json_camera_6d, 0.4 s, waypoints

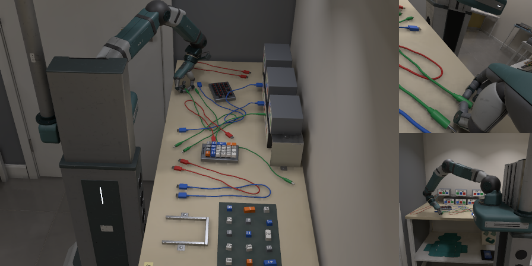R -60 -178 2213, 18 93 31, -87 30 -40, 0, tips 18 34 105, 19 54 107, 6 43 71. Base. Camera 1184, 0 -80 -60
{"arm": {"position": [-0.060, -0.178, 2.213], "rotation": [0.467, 0.199, -0.862, -0.866, 0.301, -0.399], "gripper": 0.000, "thumb": [0.018, 0.034, 0.105], "index": [0.019, 0.054, 0.107], "middle": [0.006, 0.043, 0.071]}, "base": [0.000, 0.000, 0.000]}

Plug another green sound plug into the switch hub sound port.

{"arm": {"position": [-0.059, -0.193, 2.202], "rotation": [0.203, 0.191, -0.960, -0.931, 0.343, -0.128], "gripper": 0.000, "thumb": [0.018, 0.035, 0.105], "index": [0.020, 0.049, 0.106], "middle": [0.006, 0.043, 0.066]}, "base": [0.000, 0.000, 0.000]}
